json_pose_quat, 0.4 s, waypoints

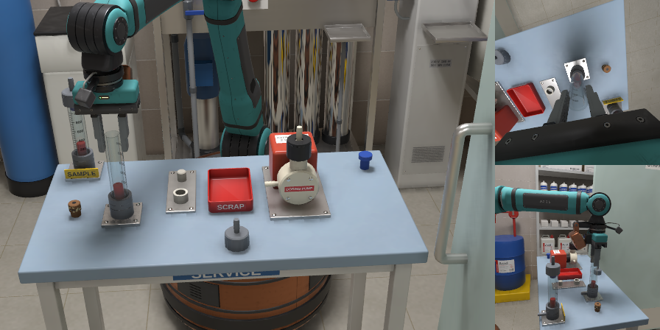R 681 -409 1023, 0 0 -100, -22 -98 0, 31. Camera 1802 -422 1610, -84 20 -50, 24 97 -2
{"arm": {"position": [0.681, -0.409, 1.023], "rotation": [0.000, -0.994, 0.111, 0.000], "gripper": 0.031}}

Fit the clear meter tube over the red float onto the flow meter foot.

{"arm": {"position": [0.681, -0.409, 1.022], "rotation": [-0.004, -0.983, 0.184, 0.001], "gripper": 0.023}}
